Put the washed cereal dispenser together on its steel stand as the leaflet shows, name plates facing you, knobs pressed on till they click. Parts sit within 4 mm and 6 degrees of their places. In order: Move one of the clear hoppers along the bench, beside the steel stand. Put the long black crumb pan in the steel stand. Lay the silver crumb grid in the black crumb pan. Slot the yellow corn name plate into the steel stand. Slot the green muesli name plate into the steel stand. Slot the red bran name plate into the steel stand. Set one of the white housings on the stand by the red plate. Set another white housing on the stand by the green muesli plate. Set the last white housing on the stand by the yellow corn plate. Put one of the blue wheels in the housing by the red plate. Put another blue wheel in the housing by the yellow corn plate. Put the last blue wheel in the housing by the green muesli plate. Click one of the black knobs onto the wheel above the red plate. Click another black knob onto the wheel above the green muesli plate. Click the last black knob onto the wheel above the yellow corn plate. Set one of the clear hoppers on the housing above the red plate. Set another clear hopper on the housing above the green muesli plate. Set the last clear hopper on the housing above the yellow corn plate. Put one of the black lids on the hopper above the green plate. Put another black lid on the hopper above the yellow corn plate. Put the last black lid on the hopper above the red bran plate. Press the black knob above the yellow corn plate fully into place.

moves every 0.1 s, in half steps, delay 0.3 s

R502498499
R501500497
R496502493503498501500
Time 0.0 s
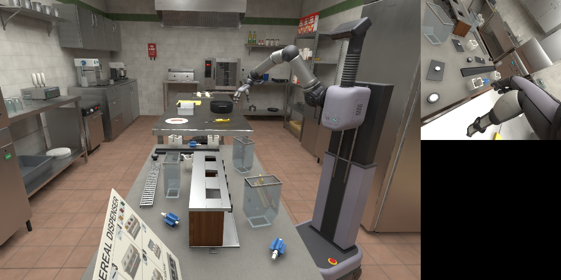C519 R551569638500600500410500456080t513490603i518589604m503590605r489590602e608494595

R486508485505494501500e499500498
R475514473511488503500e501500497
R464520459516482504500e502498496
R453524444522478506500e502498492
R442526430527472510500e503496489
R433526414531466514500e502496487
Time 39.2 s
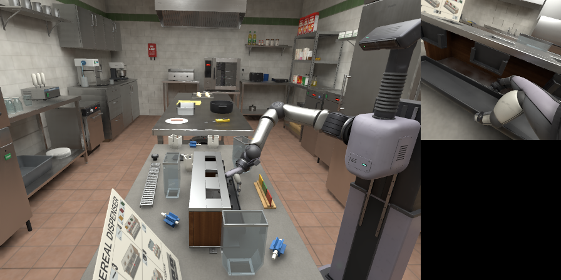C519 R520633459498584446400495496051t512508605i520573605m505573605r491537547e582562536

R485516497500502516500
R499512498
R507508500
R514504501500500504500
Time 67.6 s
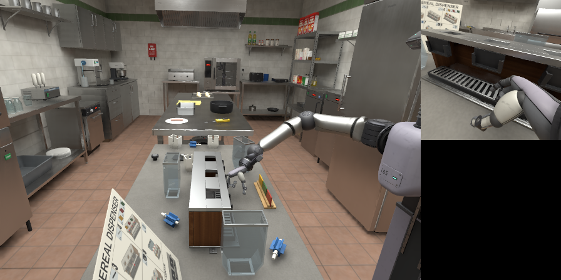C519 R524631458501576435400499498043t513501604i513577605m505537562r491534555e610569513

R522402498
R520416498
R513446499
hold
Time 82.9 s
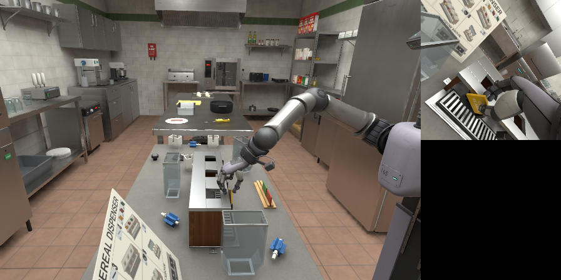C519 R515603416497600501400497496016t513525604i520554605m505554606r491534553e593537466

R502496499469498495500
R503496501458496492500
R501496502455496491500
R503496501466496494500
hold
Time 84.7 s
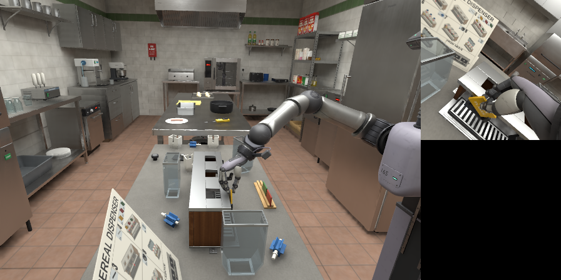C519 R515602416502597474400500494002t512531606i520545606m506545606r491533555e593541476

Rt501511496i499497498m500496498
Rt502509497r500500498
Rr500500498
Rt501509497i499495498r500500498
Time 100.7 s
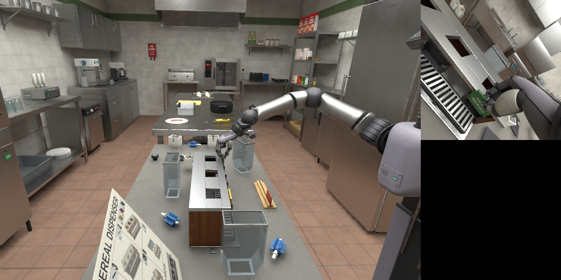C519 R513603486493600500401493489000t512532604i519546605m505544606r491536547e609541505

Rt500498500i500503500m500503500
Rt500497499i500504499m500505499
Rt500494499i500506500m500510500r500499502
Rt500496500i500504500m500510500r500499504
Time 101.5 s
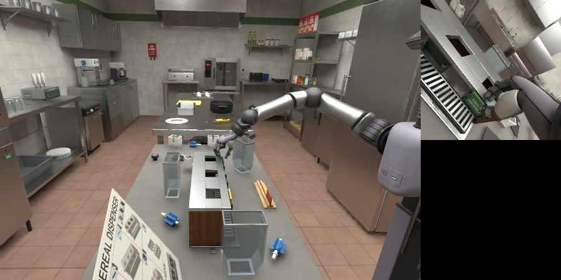C519 R513603486493600500401493489016t512525604i519552605m505555605r491535550e609541505

hold
Rr500500501
hold
R502496499t500497500i500503501m500502500
R502482496
R509468492i500503500
R534460475502502499500e527472510
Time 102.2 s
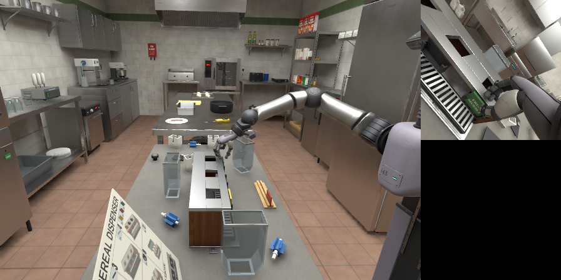C519 R513603486493600500401493489016t512525605i520553605m505554605r491534555e609541505

R565462457501502497500
R595472437501504497500
R613484428500504496500
R623500421501506495500e558448508
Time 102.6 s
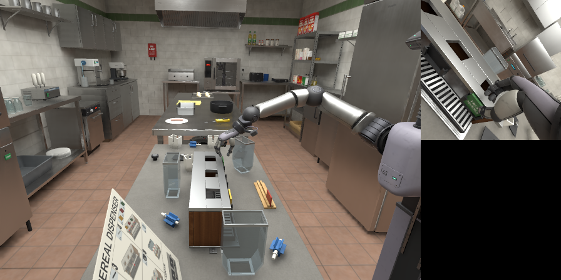C519 R514600485493600500401493489022t512522605i520556605m505556605r491534555e610539506

R624518420500506493500
R621538422
R616556425499504494500
R607576430499504494500e499498498
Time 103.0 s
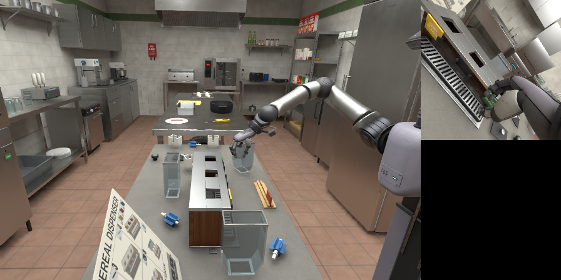C519 R529597475495600500401495491022t512522605i520557605m505556605r491534555e619530508

R597588436499506494500e481516500
R577588450
R555580463500504496500
R533570478
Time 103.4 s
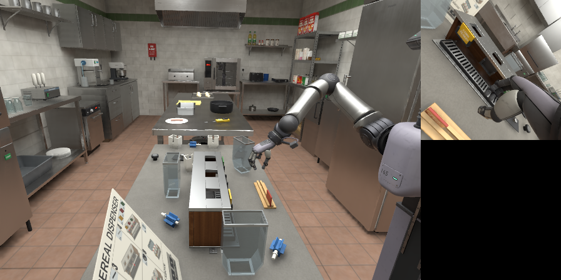C519 R550606462498600501400498494022t512522605i520557605m505556605r491534555e624526508

R518562487
R506548494
R503530498
R500514500
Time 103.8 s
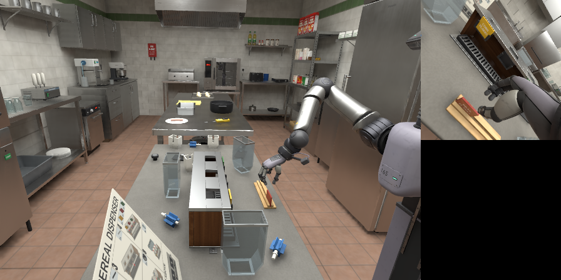C519 R559619457500600501400500496022t512522605i520557605m505556605r491534555e619530508

hold
R501502497
hold
R501500497
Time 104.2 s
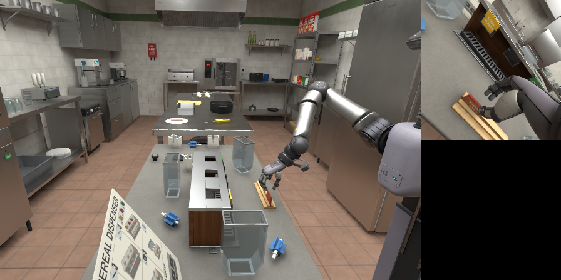C519 R559624457500600501400500496022t512522605i520557605m505556605r491534555e616534508

hold
hold
R502510499
R502520499498500501500
R502530499
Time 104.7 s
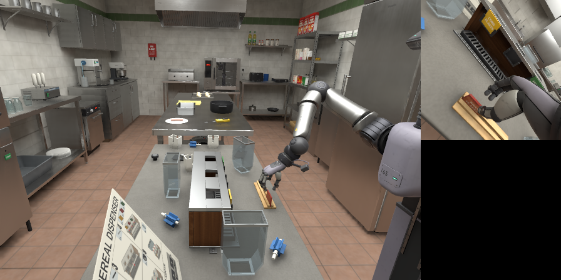C519 R559624456500600501400500496022t512522605i520557605m505556605r491534555e615534508

R500532500
R502526499
R501520497
hold
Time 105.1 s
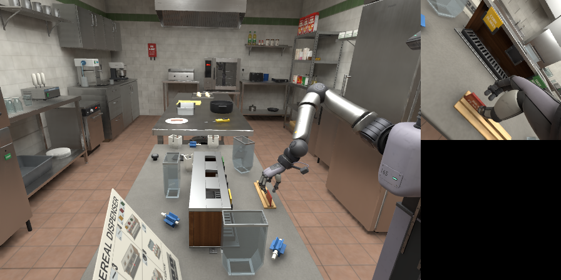C519 R559627457500600500400500496022t512522605i520557605m505556605r491534555e614536508

hold
hold
hold
Rt500506500i500497500m500496500
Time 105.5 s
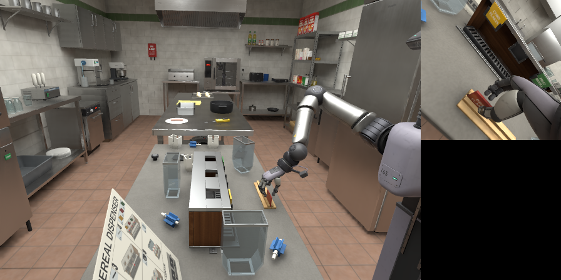C519 R559631457500600500400500496022t512522605i520557605m505556605r491534555e613539508

Ri500496500m500495500
Rt500506500i500496500
Rt500505500i500496500m500495500
Rt500505500i500495500m500495500
Rt500505500i500495500m500495500
Rt500505500i500495500m500495500
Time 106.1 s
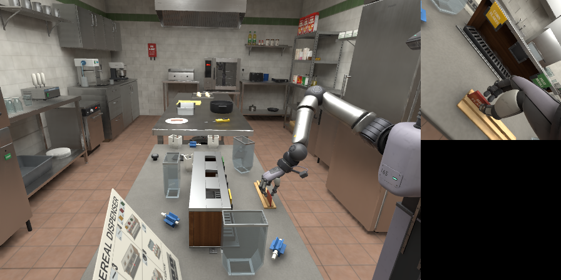C519 R559631456500600500400500496013t512527605i520553605m505552605r491534555e613539508

Ri500495500m501497500
Rt500501499i500495500m500500499
Rt501507498i499499499m500498498
Rt501512496i498497498m500495498r500500498
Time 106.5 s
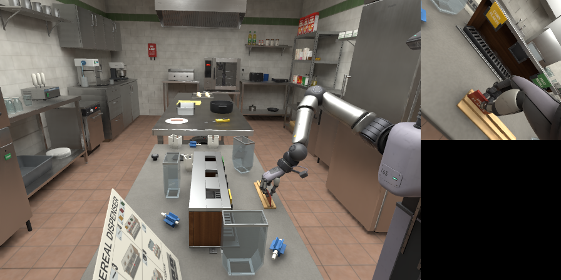C519 R559631456500600500400500496003t512532605i520548605m505547606r491534555e613539508

Rt502517494i498495497m500493497
Rt502515495r500500498
Rr500500498
Rr500500498
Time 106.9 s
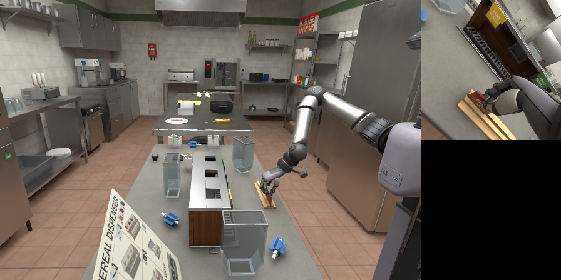C519 R559631456500600500400500496001t513533605i520547605m505547605r491534555e613539508

Rr500500498
hold
Rm499493497r500500498
hold
R502488499
R502466499r500501498
R492436498
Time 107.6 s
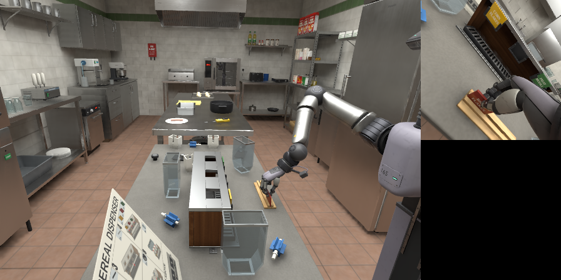C519 R559631456500600500400500496000t513534605i520547605m506547605r492534551e613539508

R476410495
R453394491
R427392487t501513495r500501499
R406396486
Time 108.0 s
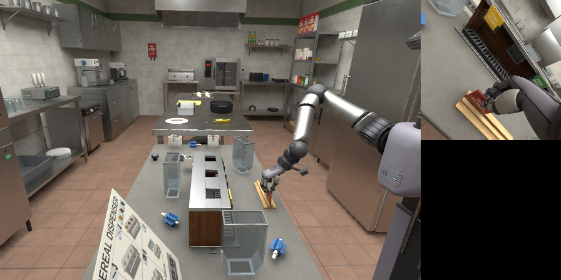C519 R559627457500600500400500496000t513534605i520547605m506547606r491535548e614537508

R391404485
R383410483e469484451
R380414482e457502455
R380416482e451516457
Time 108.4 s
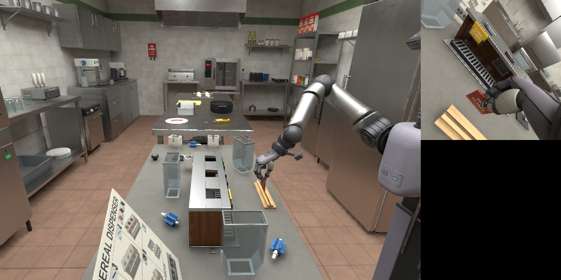C519 R551613456500600500400500496000t513534605i520547605m506547606r491536547e617526502

R380418482e447522453
R397428482e450524455
R422444486e460522463
R451466492
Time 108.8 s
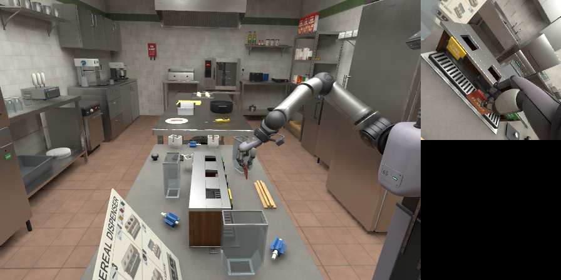C519 R531597453500600500400500496000t513534605i520547605m506546606r491536547e611525495

R475486496
R489508497
R496530498
R499538498
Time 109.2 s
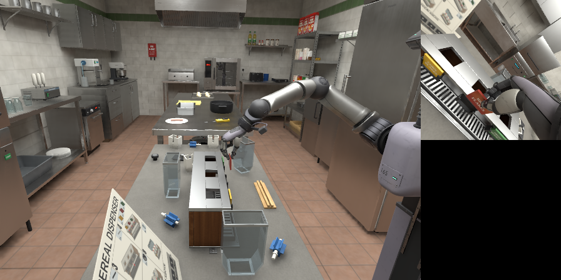C519 R516588451501600500400500496000t513534605i520547605m506546606r491536547e604529489

R501532497
R502518499
R503508498
hold
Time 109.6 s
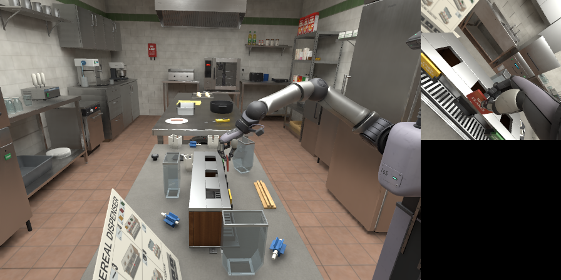C519 R515591451500600500400500496000t513534605i520547605m506546606r491536547e603530488

hold
hold
hold
hold
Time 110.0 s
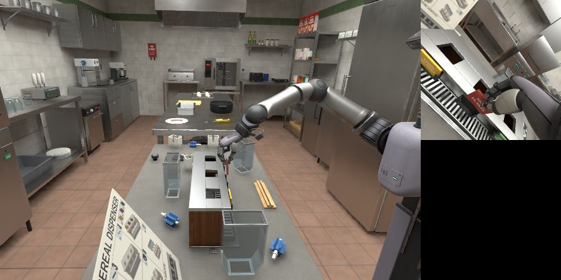C519 R515594451500600500400500496000t513534605i520547605m506546606r491536547e602531487

Rm499492496
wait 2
R504506500499500505500
R505516501494498510500
R504526502493496509500
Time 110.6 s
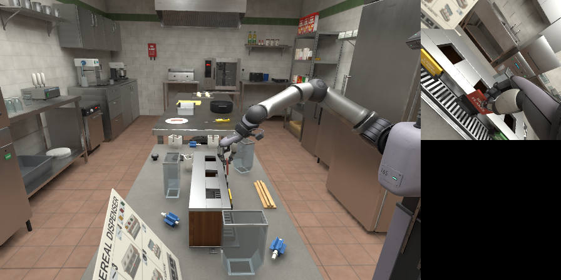C519 R515594451500600500400500496000t513534605i520547605m506546605r491536547e602531487

R501528502492496507500
R497524499
R496518498
R498512497
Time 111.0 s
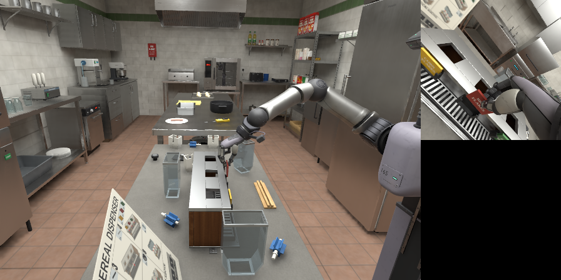C519 R515596452496600498400496495000t513534605i520547605m506546605r491536547e603531489

R499512498
hold
R501506502
R502504499502502499500i499495498
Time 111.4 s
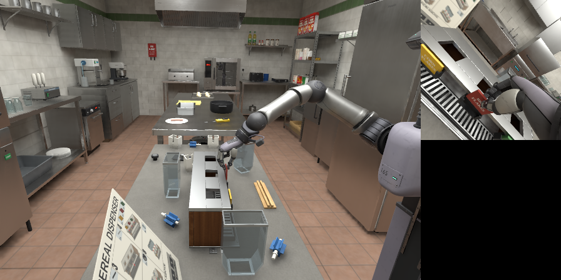C519 R514599452495600495400495494000t513534605i520547605m506546605r491536547e602532489

R502506496506502499500
R503510494512500500500
R504514491513500502500
R502510492510500501500
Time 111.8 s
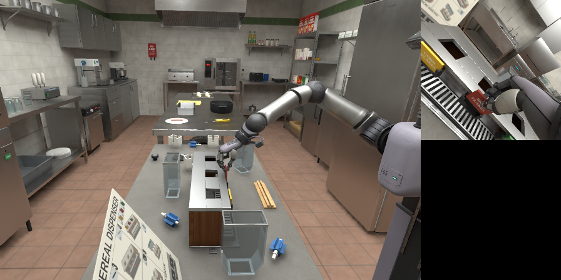C519 R514601452495600496400495495000t513534605i520547605m506546605r491536547e602533489

hold
hold
R502500499
hold
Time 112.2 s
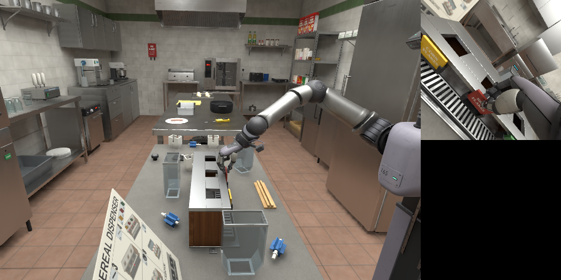C519 R514603451495600502400495495000t513534605i520547605m506546605r491536547e601532486

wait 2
Rt501510496i499496499m499494497
Rt500503499i500499500m500498499
Rt500499500i500501500m500501500
Rt500498500i500502500m500502500
Rt500497500i500503500m500503500
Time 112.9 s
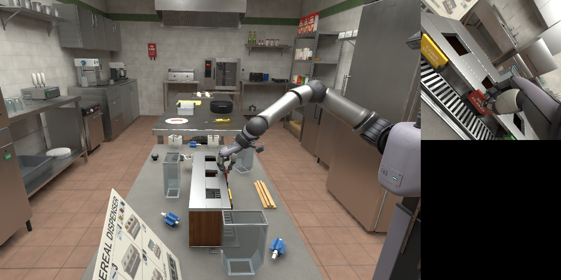C519 R514603451495600502400495495001t513534605i520547605m506546605r491536547e601532485

Rt500496500i500504500m500504500
Rt500493500i500505500m500505500r500499504
Rt500495500i500503500r500498505
Rr500498506
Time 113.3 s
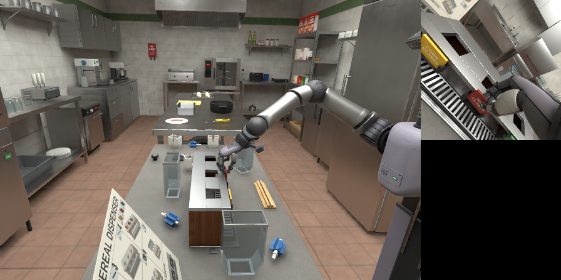C519 R514603451495600502400495495004t513531605i520549605m506548606r491536547e601532485

Rr500499504
Rr500500503
Rm499500500
hold
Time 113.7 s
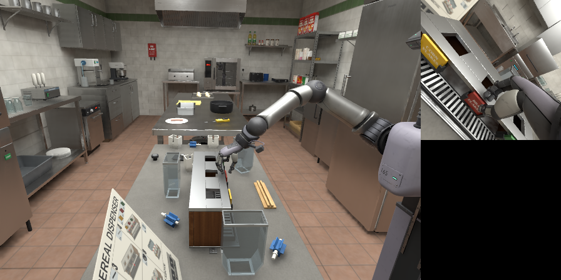C519 R514603451495600502400495495015t513525605i520553605m506553605r492534552e601532485

Rr500500501
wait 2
R502484499e504500507
R503468505e508496514
R504460535500504500500e517494529
R505460571500510500500e525496543
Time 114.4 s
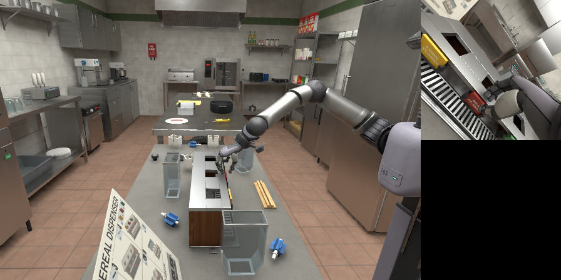C519 R514603451495600502400495495016t513525605i520553605m505554606r492534556e601532485

R506470605499516498500e531500553
R506480629499520498500e533506560
R508490639501522497500e534512561
R506494645501524497500
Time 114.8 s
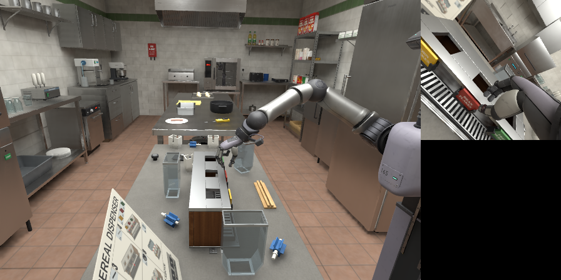C519 R514598458495600502400495498016t513525605i520553605m505554606r492534556e603531489

R507496647499524498500
R507498647499524498500
R507498647499524498500
R507500647499524498500e520532542
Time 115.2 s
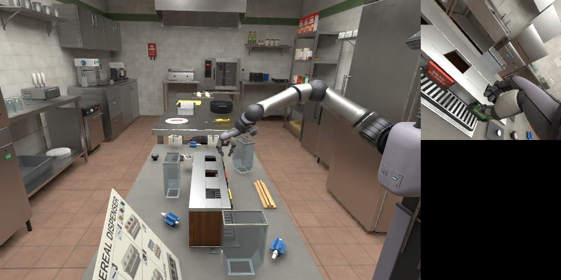C519 R515596479497600502401497509016t513525605i520553605m505554606r492534556e608532498

R506506645499524498500e515536538
R507518642498524497500e508544533
R508536628499522498500
R506554608499520498500
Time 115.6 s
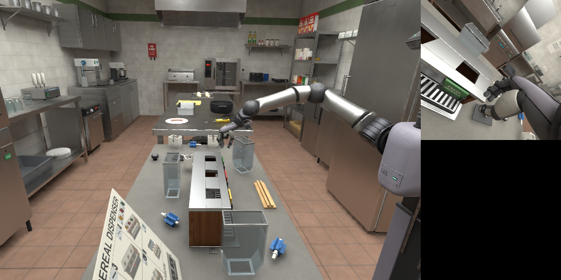C519 R516596503498600501403498522016t513525605i520553605m505554606r492534556e612536506

R505566576502518499500
R504566546500516500500
R503548521
hold
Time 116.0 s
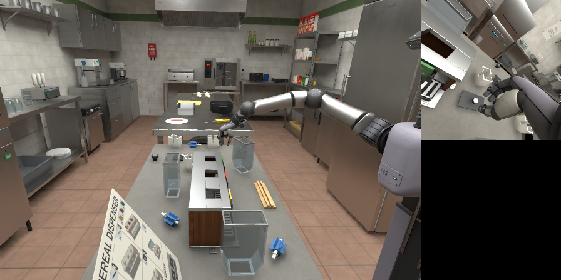C519 R517602523500600500406500534016t513525605i520553605m505554606r492534556e613543510

hold
hold
hold
hold
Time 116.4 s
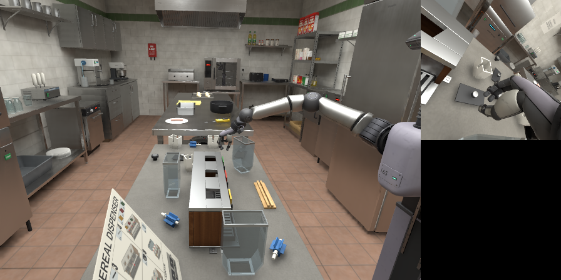C519 R517610527500600500408500539016t513525605i520553605m505554606r492534556e611546510

B503496500
B508490500
R500500500 B514483499
B519476499
B525468499
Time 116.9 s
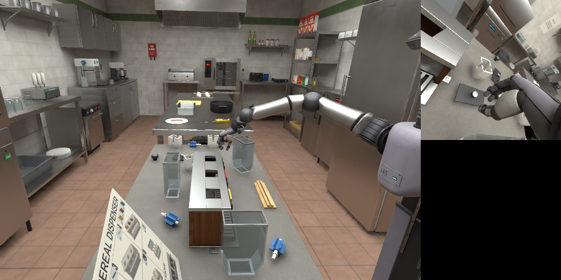C519 R517610527500600500408499539016t513525605i520553605m505554606r492534556e611546511

B530462499
B534457499
B538453499
B541449499
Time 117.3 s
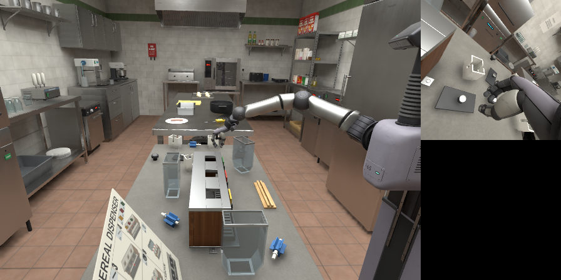C519 R508610539499600500408499539016t513525605i520553605m505554606r492534556e603547520

B543446498
B544443498
B546442498
B546442499
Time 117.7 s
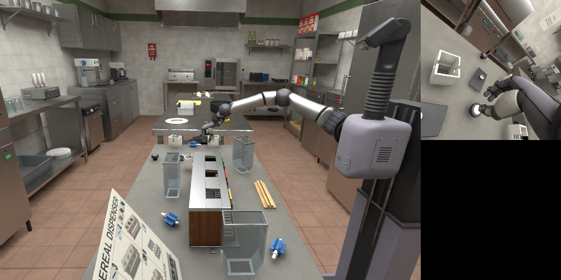C519 R492610558500600500408500540016t513525605i520553605m505554606r492534556e588547539

B545443499
B543445499
B541448498
B539452498
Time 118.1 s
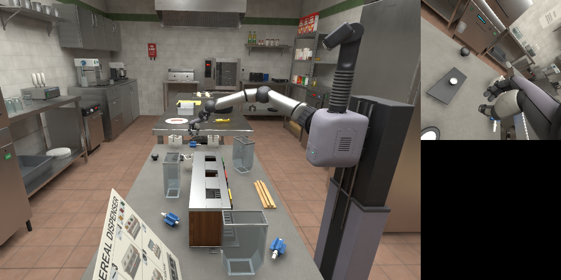C519 R475610580500600500408500540016t513525605i520553605m505554606r492534556e569546562

B535456498
B531461499
B526467499
B521474500
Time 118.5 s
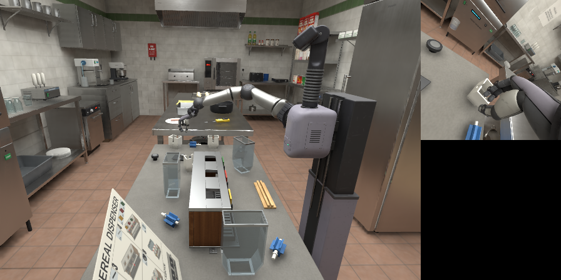C519 R458610602500600500409500540016t513525605i520553605m505554606r492534556e552546583

B515481500
B509488500
hold
hold
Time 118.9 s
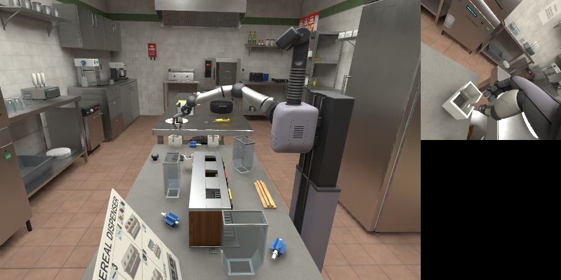C519 R445610617500600500409500541016t513525605i520553605m505554606r492534556e540546598

hold
hold
hold
hold
